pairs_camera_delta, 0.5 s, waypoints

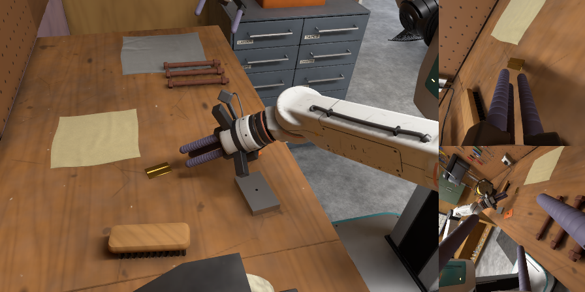R 1 -374 1011, -25 83 -49, -96 -14 26, 116. L -62 20 755, -85 31 43, 38 -20 90, 19. Camera 569, 2 -76 -65

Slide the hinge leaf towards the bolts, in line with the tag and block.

R: position x=+0 y=+0 z=+0 rotation rx=+0.0 ry=-0.1 rz=+0.0 | L: position x=-23 y=+4 z=+7 rotation rx=+0.1 ry=-0.4 rz=-0.2
